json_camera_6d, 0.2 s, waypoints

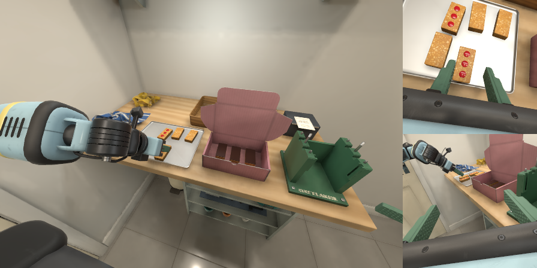R 295 167 206, -75 -36 55, 66 -49 58, 110. L -149 48 476, 18 19 97, 96 17 -21, 49. Base. Head 17 39. Camera 403, 0 -77 -63
{"right": {"position": [0.295, 0.167, 0.206], "rotation": [-0.061, -0.795, -0.604, 0.657, -0.488, 0.575], "gripper": 0.110}, "left": {"position": [-0.149, 0.048, 0.476], "rotation": [0.199, -0.968, 0.149, 0.963, 0.166, -0.211], "gripper": 0.049}, "base": [0.000, 0.000, 0.000], "head": [0.294, 0.686]}

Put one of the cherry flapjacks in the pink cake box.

{"right": {"position": [0.295, 0.167, 0.206], "rotation": [-0.061, -0.794, -0.604, 0.657, -0.488, 0.575], "gripper": 0.110}, "left": {"position": [-0.151, 0.049, 0.479], "rotation": [0.199, -0.969, 0.149, 0.964, 0.166, -0.207], "gripper": 0.049}, "base": [0.000, 0.000, 0.000], "head": [0.293, 0.686]}
